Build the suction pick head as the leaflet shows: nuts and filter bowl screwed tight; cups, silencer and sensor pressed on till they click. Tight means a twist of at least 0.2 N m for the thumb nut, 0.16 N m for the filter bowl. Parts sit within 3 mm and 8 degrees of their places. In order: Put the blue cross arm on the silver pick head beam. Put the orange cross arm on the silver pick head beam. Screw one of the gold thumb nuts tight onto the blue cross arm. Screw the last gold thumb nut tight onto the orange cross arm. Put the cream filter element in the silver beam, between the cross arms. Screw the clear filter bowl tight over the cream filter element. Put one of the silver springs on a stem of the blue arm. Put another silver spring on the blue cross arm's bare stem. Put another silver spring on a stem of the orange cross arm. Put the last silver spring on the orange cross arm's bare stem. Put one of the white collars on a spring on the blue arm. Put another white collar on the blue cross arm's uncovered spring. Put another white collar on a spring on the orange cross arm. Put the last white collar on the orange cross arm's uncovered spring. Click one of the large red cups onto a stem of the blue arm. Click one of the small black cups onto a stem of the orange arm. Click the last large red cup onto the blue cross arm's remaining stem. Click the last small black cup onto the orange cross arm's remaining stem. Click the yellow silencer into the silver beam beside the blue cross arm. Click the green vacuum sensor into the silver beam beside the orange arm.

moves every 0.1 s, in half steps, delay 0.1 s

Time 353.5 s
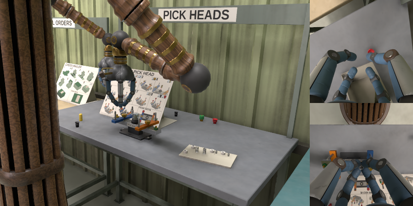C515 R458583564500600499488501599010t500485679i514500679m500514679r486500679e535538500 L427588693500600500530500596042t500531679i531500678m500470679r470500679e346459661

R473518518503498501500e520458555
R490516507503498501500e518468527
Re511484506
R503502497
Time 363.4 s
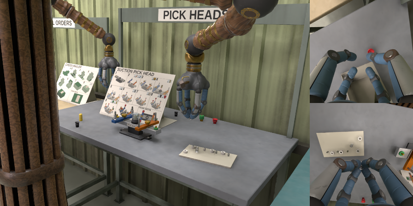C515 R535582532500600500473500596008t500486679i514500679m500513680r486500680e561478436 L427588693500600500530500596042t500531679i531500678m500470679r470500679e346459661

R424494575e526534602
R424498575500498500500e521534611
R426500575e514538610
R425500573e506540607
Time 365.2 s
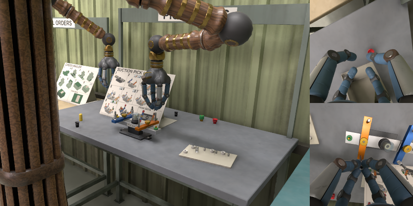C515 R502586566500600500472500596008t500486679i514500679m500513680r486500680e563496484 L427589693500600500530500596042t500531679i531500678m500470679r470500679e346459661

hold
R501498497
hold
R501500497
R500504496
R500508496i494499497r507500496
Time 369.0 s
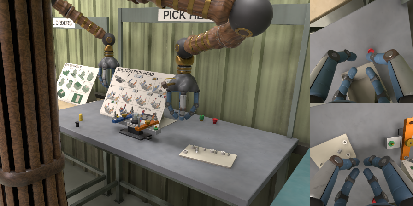C515 R531587533500600501507499600024t500479679i522500679m500522678r479500679e560488438 L427588693500600500530500596042t500531679i531500678m500470679r470500679e346459661

R556532434497518499500
R549550443500518500500
R536560458500514500500e479520468
R521562473499508498500e488528492
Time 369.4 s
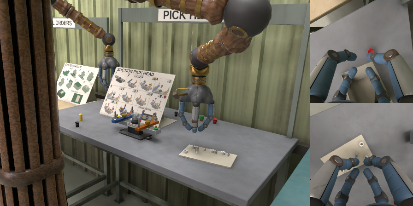C515 R544598518499600500522500598024t500479679i522500679m500522678r479500679e551489421 L427588693500600500530500596042t500531679i531500678m500470679r470500679e346459661

R511554484e493528503
R502542495e496524506
R499526498e499518507
R497510499e501510506
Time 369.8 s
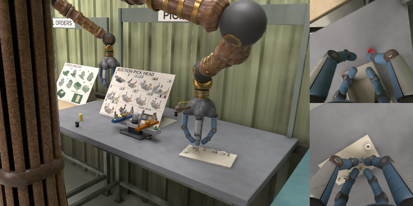C515 R545608516500600500523501597024t500479679i522500679m500522678r479500679e550494422 L427589693500600500530500596042t500531679i531500678m500470679r470500679e346459661

Re502502504
R497498499502502499500
hold
R499500498500500500500
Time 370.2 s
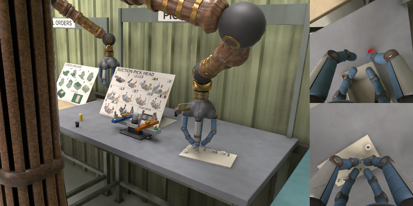C515 R545608516500600500524500597024t500479679i522500679m500522678r479500679e549495421 L427588693500600500530500596042t500531679i531500678m500470679r470500679e346459661

R499504498
R497514499
R498522501
R498520501
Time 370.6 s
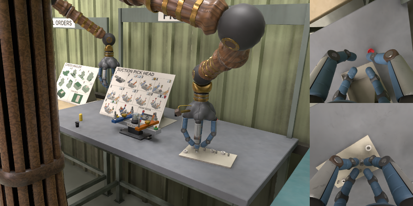C515 R545612517500600500524500597024t500479679i522500679m500522678r479500679e549496422 L427588693500600500530500596042t500531679i531500678m500470679r470500679e346459661

R499516498
R499512498
R497508499
hold
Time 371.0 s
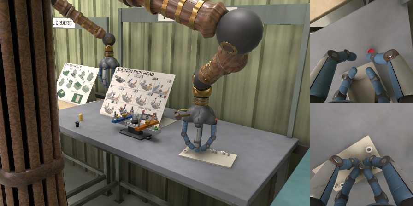C515 R545615517500600500524500597024t500479679i522500679m500522678r479500679e549498423 L427588693500600500530500596042t500531679i531500678m500470679r470500679e346459661

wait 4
R497498499
hold
R497498499
hold
hold
Rt500503500i497500500m500498500r504500499
Rt500505500i495500500m500496500r506500499
Rt500505500i495500500
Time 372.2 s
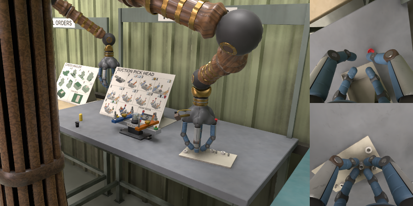C515 R545615517500600500524500597022t500480679i521500679m500521678r480500679e549498422 L427588693500600500530500596042t500531679i531500678m500470679r470500679e346459661

Rt500505500i495500500m500496500r505500500
Rt500505500i494500500m500496500r505500500
Rt500505500i494500500m500496500r505500500
Rt500506499i499500499m500495500r501500499
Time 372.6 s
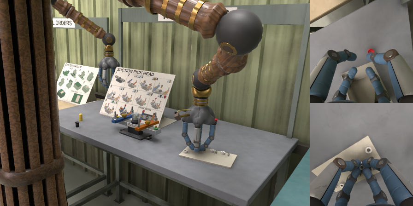C515 R545615517500600500524500597011t500486679i515500680m500517679r485500679e549498422 L427588693500600500530500596042t500531679i531500678m500470679r470500679e346459661

Rt500502499i497500498m500499499r502500499
Rt500504497i492500496m500495497r507500496
Rt500504497i491500496m500493496r509500496
R497496499r508500496
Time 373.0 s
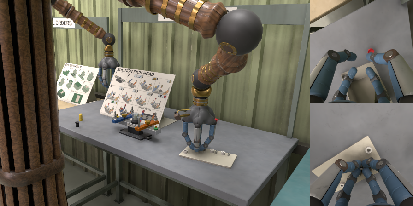C515 R545615517500600500524500597009t500487679i514500679m500516679r486500679e549498423 L427588693500600500530500596042t500531679i531500678m500470679r470500679e346459661

R497480499m500494497
R497462499
R496444500
R492428501e514458498
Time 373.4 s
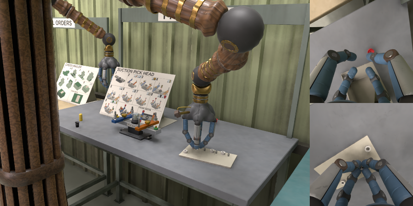C515 R545609517500600500524500597009t500487679i514500680m500515679r486500679e549494421 L427588693500600500530500596042t500531679i531500678m500470679r470500679e346459661

R481418506e517454503
R468414512
R448422521
R432436528500498500500
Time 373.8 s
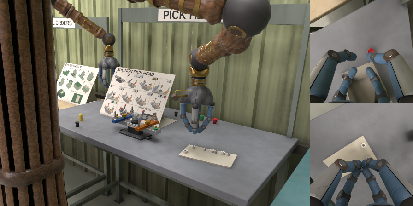C515 R540591519500600500524500597009t500487679i514500680m500515679r486500679e552486421 L427588693500600500530500596042t500531679i531500678m500470679r470500679e346459661

R421454533
R411470537
R408484539499498503500e524532575
R406494540
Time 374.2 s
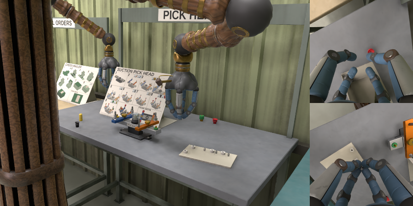C515 R522582527500600500523500597009t500487679i514500680m500515679r486500679e557490433 L427588693500600500530500596042t500531679i531500678m500470679r470500679e346459661

R406498540500498500500
R405500538500498500500
R407500537
R411502535
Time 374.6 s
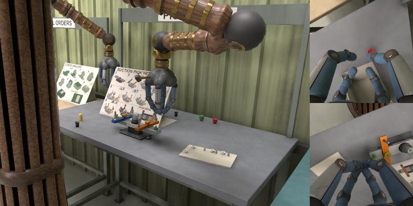C515 R501581536500600500522500598009t500487679i514500680m500515679r486500679e559502452 L427588693500600500530500596042t500531679i531500678m500470679r470500679e346459661

R420506531501498502500
R433510526i493499497m501494497
R457518517
R477522508e494516527
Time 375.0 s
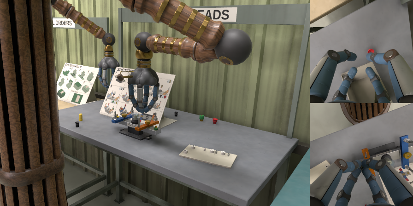C515 R485583543500600500521500598009t500487679i514500680m500515679r486500679e556513468 L427589693500600500530500596042t500531679i531500678m500470679r470500679e346459661

R491514500
hold
hold
hold
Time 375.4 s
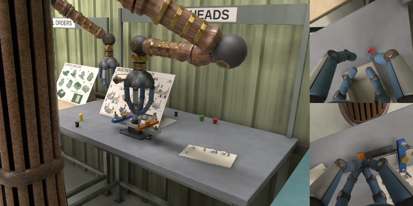C515 R483586543500600500521500598009t500487679i514500680m500515679r486500679e556513469 L427588693500600500530500596042t500531679i531500678m500470679r470500679e346459661

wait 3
R501500497
hold
hold
Ri492499496r507500497
hold
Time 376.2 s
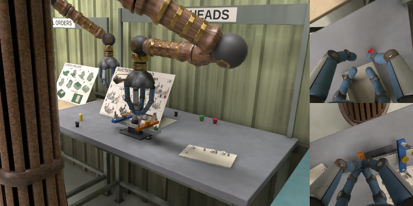C515 R483586543499600500521500598009t500487679i514500680m500515679r486500679e556513469 L427589693500600500530500596042t500531679i531500678m500470679r470500679e346459661

R499502498
R499506498
R499508498
R499510498
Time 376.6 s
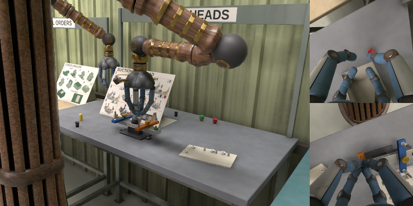C515 R483587543499600500521500598009t500487679i514500680m500515679r486500680e556513469 L427589693500600500530500596042t500531679i531500678m500470679r470500679e346459661

R498514496
R498520496
R499524498
R499526498
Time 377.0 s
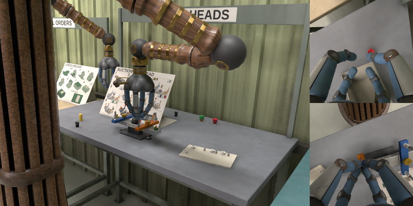C515 R483591543499600500521500598009t500487679i514500680m500515679r486500680e555515468 L427588693500600500530500596042t500531679i531500678m500470679r470500679e346459661

R499526498
R499526498
R499522498
R499514498
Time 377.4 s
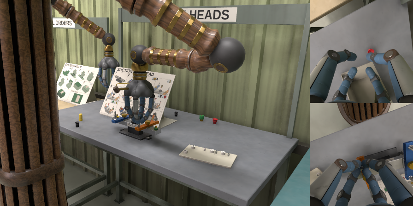C515 R483597543499600500521500598009t500487679i514500680m500515679r486500680e554517467 L427588693500600500530500596042t500531679i531500678m500470679r470500679e346459661

R499508498
hold
hold
R499498498t500503499i494500497m500496498r506500497
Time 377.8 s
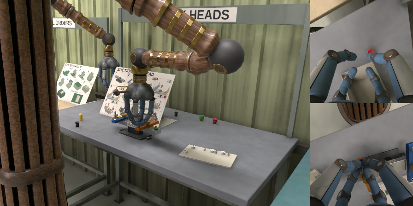C515 R483599543499600500521500598009t500487679i514500680m500515679r486500680e554517467 L427588693500600500530500596042t500531679i531500678m500470679r470500679e346459661

Rt500501499i498500499m500498499r502500499
Rt500499500i501500500m500501500r499500500
R498496496i501500500r499500500
R498482496t500498500i502500500m500502500r498500500
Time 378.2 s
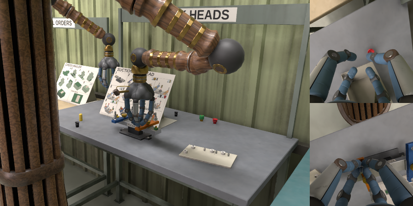C515 R483598543499600500521500598011t500485680i515500680m500516679r485500680e554517467 L427589693500600500530500596042t500531679i531500678m500470679r470500679e346459661

R501464497499500498500t500498500i502500500m500503500r498500500
R508452492t500494500i506500500m500506500r494500500
R518446481i505500499m500505500r494500499
R539464461500498500500m500502500r496500499
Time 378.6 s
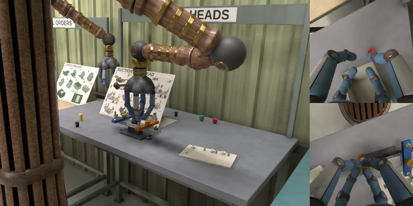C515 R485590542500600500521500598019t500482679i518500680m500520679r482500680e555515467 L427589693500600500530500596042t500531679i531500678m500470679r470500679e346459661

R560486443t500499499
R561500440500498500500e511440412
R552508449500498500500
R536518467500498500500
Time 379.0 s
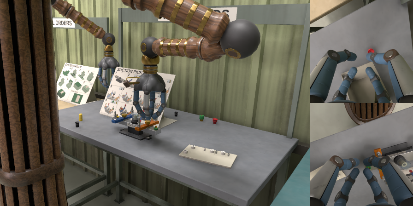C515 R498588530500600500519500598022t500480678i521500679m500521679r479500679e558501447 L427588692500600500530500596042t500531679i531500678m500470679r470500679e346459661

R521524482
R509516491
hold
hold
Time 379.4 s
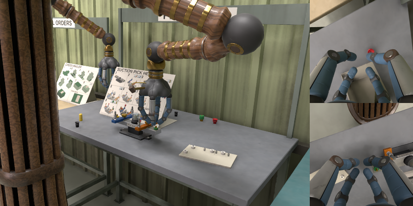C515 R501591528500600500519500598022t500480678i521500679m500521679r479500679e557500443 L427589693500600500530500596042t500531679i531500678m500470679r470500679e346459661

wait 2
Rt500499501i501500500m500501501r499500500
Rt500487505i517500506m500513505r483500506
Rt500460509i560500509m500542508r440500509
Rt500437506i591500498m500565505r409500498
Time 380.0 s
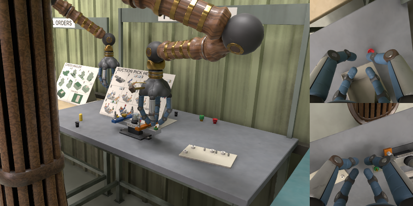C515 R501591528500600500519500598049t500465684i539500685m500533684r462500685e557500443 L427588693500600500530500596042t500531679i531500678m500470679r470500679e346459661

Rt500432498i598500480m500568499r402500480
Rt500452494m500555492
Rt500471492i534500482
Rt500485495i514500490r484500489
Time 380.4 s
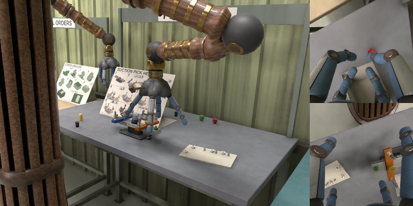C515 R501591528500600500519500598189t500396682i633500668m500605681r367500668e557500443 L427588693500600500530500596042t500531679i531500678m500470679r470500679e346459661

Ri512500491r487500490
Ri510500492
Rt500507500m500498500
R509500496t500514500m500492499
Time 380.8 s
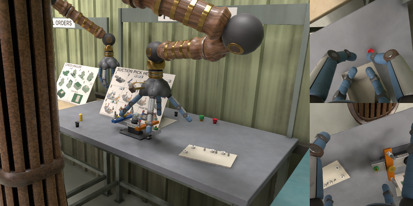C515 R501591528500600500519500598196t500390679i645500658m500609679r355500658e557500443 L427588693500600500530500596042t500531679i531500678m500470679r470500679e346459661

R520500496t500513500m500489500
R528498494t500510499m500490499
R534498493t500506500m500489500
R542500490t500505500m500489500
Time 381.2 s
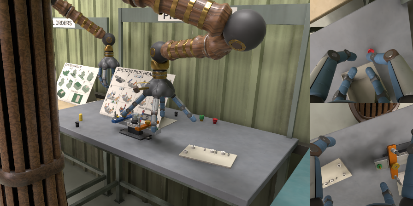C515 R507591527500600500518500598171t500405679i646500657m500596679r354500658e557496439 L427588693500600500530500596042t500531679i531500678m500470679r470500679e346459661

R548500490t500505500m500488500
R554498489t500506500m500488500
R561498488t500507500m500489500
R562500488t500507500m500488500
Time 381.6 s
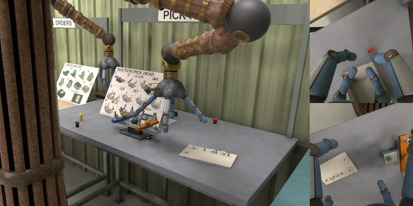C515 R519591525500600500518500598150t500412679i646500657m500582679r354500658e557489433 L427588693500600500530500596042t500531679i531500678m500470679r470500679e346459661

R562500488t500508500m500488500
R562498488t500508500m500488500
R562498488t500508500m500488500
R562500488t500508500m500488500e501472488
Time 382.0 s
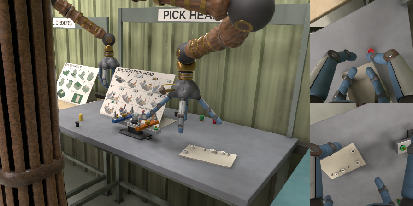C515 R533591522500600500518500598126t500422679i646500657m500568679r354500658e556483427 L427588693500600500530500596042t500531679i531500678m500470679r470500679e346459661

R562504488t500508500m500488500
R563508489t500509500m500488500
R561512488t500511500m500488500
R558518487t500512500m500488499
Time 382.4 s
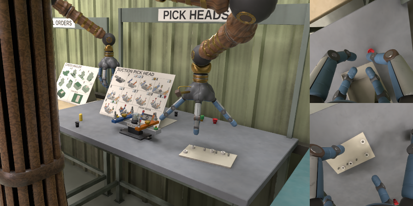C515 R548593520500600500519500598101t500433679i646500657m500554679r354500658e556479425 L427588693500600500530500596042t500531679i531500678m500470679r470500679e346459661

R554526489t500512500m500488494
R546536490t500512500m500488490
R536544493t500512500m500489487
R526546495t500512497m500488489e503524516
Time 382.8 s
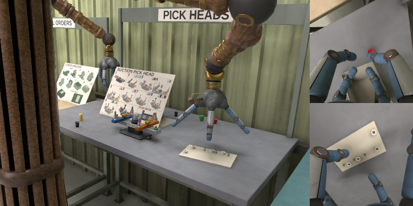C515 R558601518499600500519500598071t500448679i646500658m500538670r354500658e555482425 L427588693500600500530500596042t500531679i531500678m500470679r470500679e346459661

R516544497t500512492m500488494
R507538497t500511489m500489497
R501532497t500512487m500493499
R499524498t500512491m500495499
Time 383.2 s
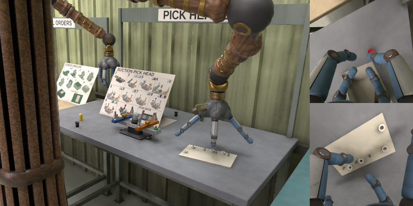C515 R561610518500600500519500598043t500463668i646500658m500526663r354500658e555487427 L427588693500600500530500596042t500531679i531500678m500470679r470500679e346459661

R499520498t500509495m500497500
Rt500506499
R497502499t500504500
Rt500504500
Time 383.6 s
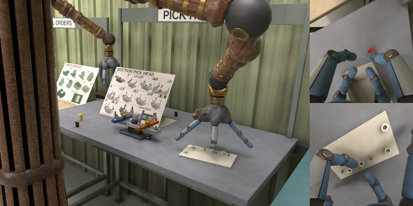C515 R561613518500600500519500598031t500473663i646500658m500523663r354500658e555490428 L427588693500600500530500596042t500531679i531500678m500470679r470500679e346459661

Rt500499499m500499499
Rt500498498i498500502m500496497r502500501
Rt500502500i500501500m500499500r500500499
Ri500500499m500501501r499500499
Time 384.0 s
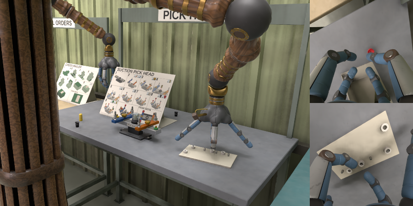C515 R561613517500600500519500598028t500473662i645500658m500521661r356500659e555490428 L427588693500600500530500596042t500531679i531500678m500470679r470500679e346459661

R497496499t500504501i501500499
hold
Ri504500496
Ri503500497
hold
